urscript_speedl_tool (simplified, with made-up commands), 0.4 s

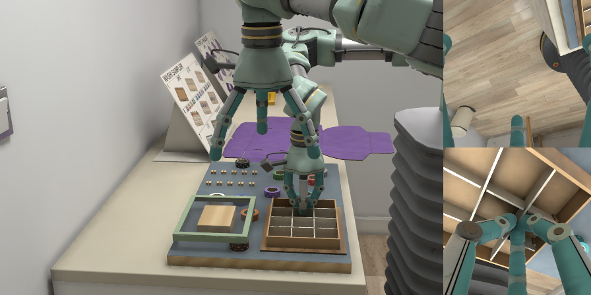R 161 525 1127, -1 100 2, 14 -2 99, 0, tips 0 -9 146, 5 4 147, -6 4 146. L 55 269 814, 0 100 0, 4 0 100, 142, tips 0 82 147, 71 -41 147, -71 -41 147. Base. Camera 578, -1 32 95, 100 4 0

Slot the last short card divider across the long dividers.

right: speedl(in_tool([0.000, 0.000, 0.000, 0.00, 0.00, 0.00]), a=5)
right: rq_move(241)
right: set_thumb([0.000, -0.046, 0.016])
right: set_index([0.048, 0.027, 0.028])
right: set_middle([-0.048, 0.028, 0.027])
left: speedl(in_tool([0.000, 0.000, 0.000, 0.00, 0.00, 0.00]), a=5)
left: rq_move(0)
left: set_thumb([0.000, 0.000, 0.000])
left: set_index([0.000, 0.000, 0.000])
left: set_middle([0.000, 0.000, 0.000])
set_base([0.000, 0.000, 0.000])
